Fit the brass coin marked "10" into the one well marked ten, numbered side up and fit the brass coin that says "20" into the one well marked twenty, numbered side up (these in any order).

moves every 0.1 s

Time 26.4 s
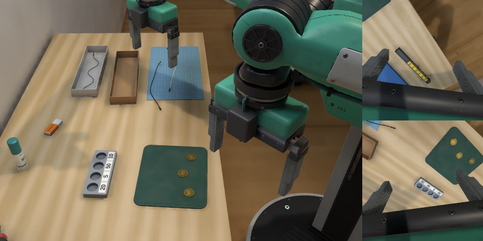C541 R483611435500600500572500431110e498582524 L525603340501600500572499431110e610561305

R502499500500500500493 L502499500
R506503497
R511509492500500500479e496500494
R519517485e493501490
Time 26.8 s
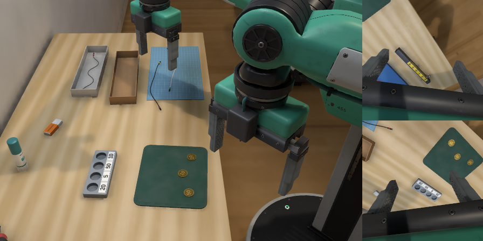C541 R486614433500600500572500431087e497582523 L525603340501600500572499431110e610561305

R525526479500500500484e491498486
R528533476e491493484
R529537476500500500484e489494482
R527541479e488498480
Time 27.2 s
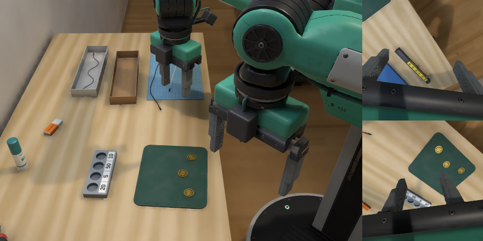C541 R497628423499600501572501431055e493580516 L525602340501600500572499431110e610561306

R524545481499500500487e488501479
R521548484e488504480
R517550487e488509479
R512547491500500499500e489512481
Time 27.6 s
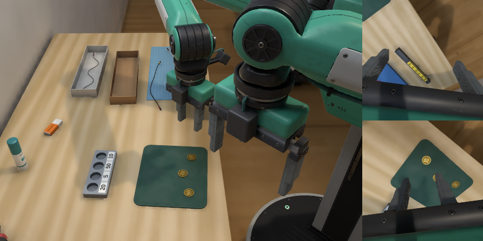C541 R505649417499600501572501431042e488581508 L525603340501600500572499431110e610561306

R508542494e491512485
R505533497
R504525499
R502514500
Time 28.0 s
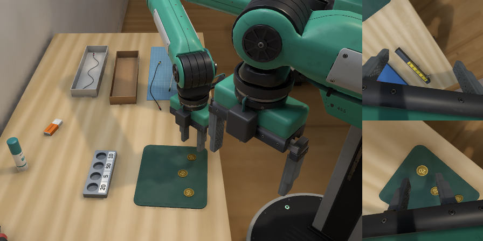C541 R506663415500600501572500431042e485585503 L525602340501600500572499431110e610561306

R501505500
R501500500
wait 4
R502498500
hold
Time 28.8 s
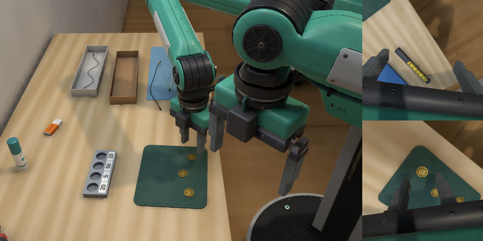C541 R506664415500600500572500431042e485586503 L525603340501600500572499431110e610561306

R502498500
hold
hold
R500507500500500500494
R499516500500500500488
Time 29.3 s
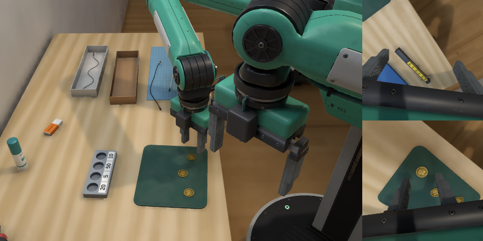C541 R506664415500600500572500431041e485586502 L525602340501600500572499431110e610561306

R499520500
R500518500e497513496
R501514500e497514500
R501510501e498510499
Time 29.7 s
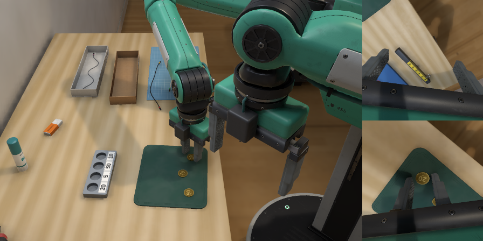C541 R506672415500600501572500431030e484591501 L525603340501600500572499431110e610561306

hold
R502501500
hold
hold
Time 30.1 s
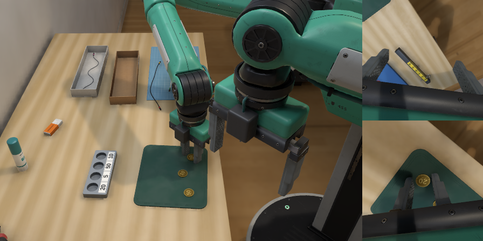C541 R506674415500600501572500431030e483592501 L525603340501600500572499431110e610560305

R502499500500500500496
hold
R501500500500500500496
hold
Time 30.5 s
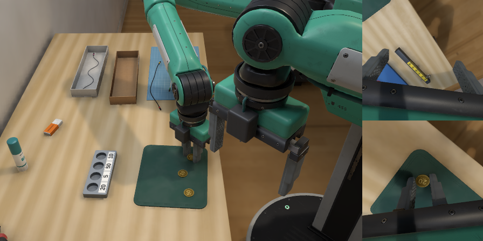C541 R506674415500600501572500431023e483592501 L525602340501600500572499431110e610560305

R501499500499500500496
hold
hold
hold
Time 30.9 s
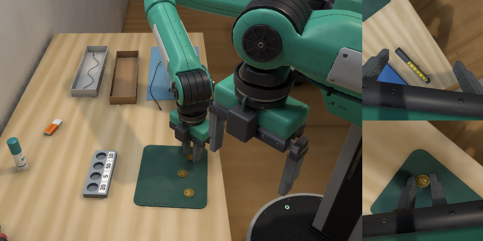C541 R506674415500600500572500431023e484592502 L525603340501600500572499431110e610560305

R500490499
R497480498
R486476493
R472477487
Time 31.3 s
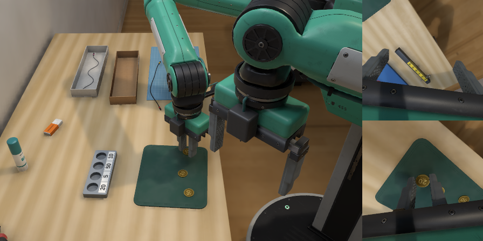C541 R501666413500600500572500431023e484590502 L525602340501600500572499431110e610560305

R462482481
R457488479e495490482
R455492478500500501500
R455493478
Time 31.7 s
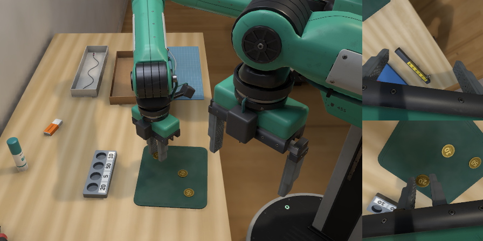C541 R485662406501600500572499431023e482587497 L525603340501600500572499431110e610561305

R455495478
R454496479
R454496479
R456497479e494495471
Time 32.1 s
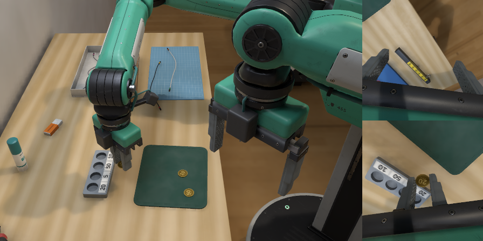C541 R462660396501600500572500431023e480586487 L525603340501600500572499431110e610560306

R460498480e494498469
R466498483e495501472
R475499488e497502479
R483499492
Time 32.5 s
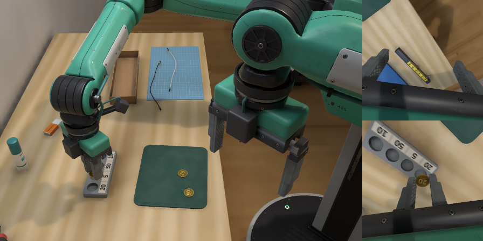C541 R449660389501600500572500431023e478585476 L525603340501600500572499431110e610560305

R492500496
R498499499
hold
hold
R501506500
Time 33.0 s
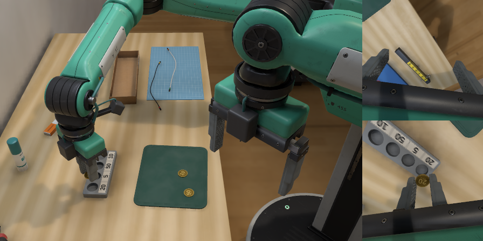C541 R447660389500600500572500431023e478586475 L525602340501600500572499431110e610560305

R501513501
R501517501
R501516501
R501513501
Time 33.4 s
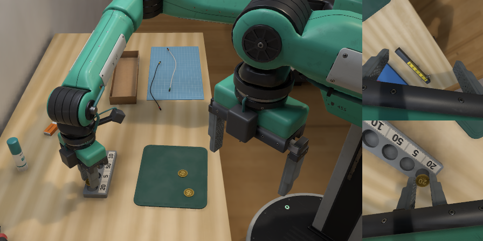C541 R447667389500600500572500431023e477588474 L525603340501600500572499431110e610560305

R502509501
R502506500
R501504500
hold
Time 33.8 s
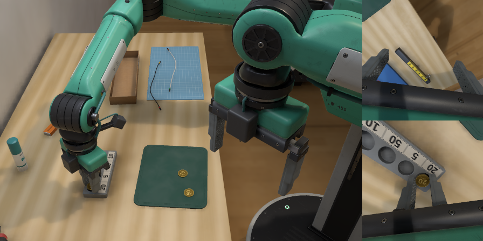C541 R447670389500600500572500431023e477590474 L525603340501600500572499431110e610560305

hold
hold
R502498500500500500510
R502499500500500500507
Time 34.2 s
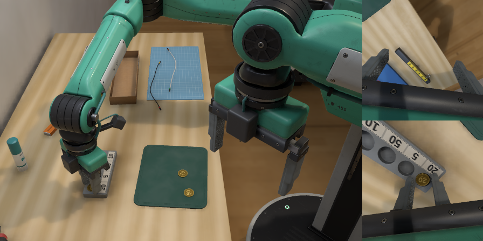C541 R447671389500600500572500431033e477590474 L525603340501600500572499431110e610560305

hold
hold
R501495500500500501512
R501489500
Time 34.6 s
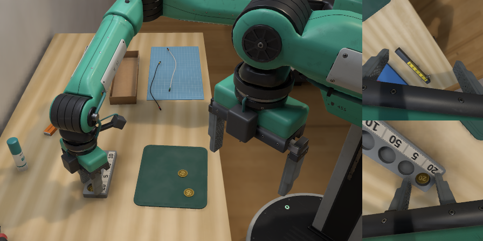C541 R447670389500600500572500431042e477590474 L525603340501600500572499431110e610560305

R501484500
R502480500
R502483500
R501490500
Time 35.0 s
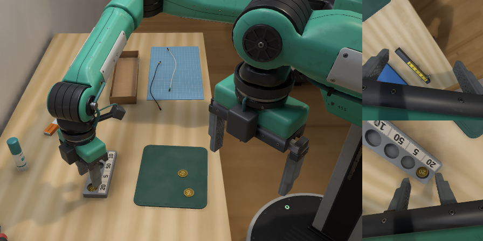C541 R447663389500600500572500431042e478588475 L525602340501600500572499431110e610560305

hold
hold
hold
R510496502
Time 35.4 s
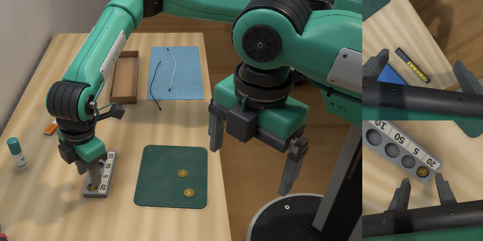C541 R447663389500600500572500431042e478587475 L525603340501600500572499431110e610560305

R520493505e501494505
R531491508
R539491510
R545494511
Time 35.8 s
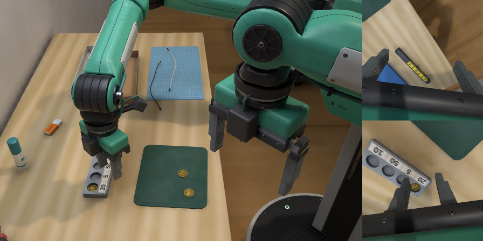C541 R461660392499600500572501431042e479585481 L525603340501600500572499431110e610560305

R547496511
R548498511
R549499511e502499509
R549500512e502499507
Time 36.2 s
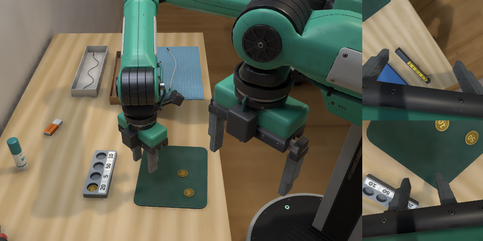C541 R481660397499600500572501431042e480585487 L525602340501600500572499431110e610560305

R548502512e502498505
R542505511501500499500
R535506508
R526507506
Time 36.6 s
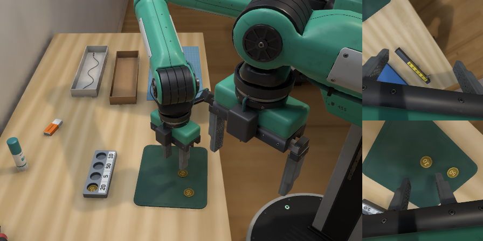C541 R497662401499600500572501431042e480585489 L525602340501600500572499431110e610560305

R518508504
R509505502
R504501501
hold
hold
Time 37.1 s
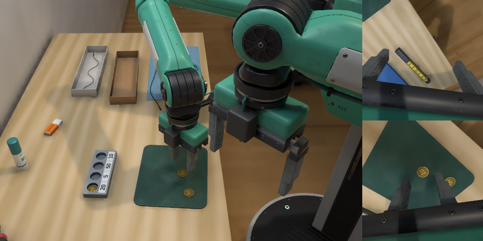C541 R500664402500600501572501431042e480586489 L525603340501600500572499431110e610560305

R501507500500500500496
R501514499
R501518499500500500496
R501516500
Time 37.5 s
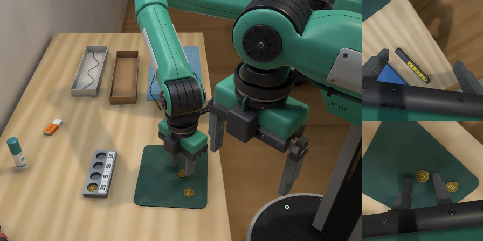C541 R500670401500600501572500431034e480588488 L525603340501600500572499431110e610560305

R501513500500500500496
R501509500
R501504500
hold
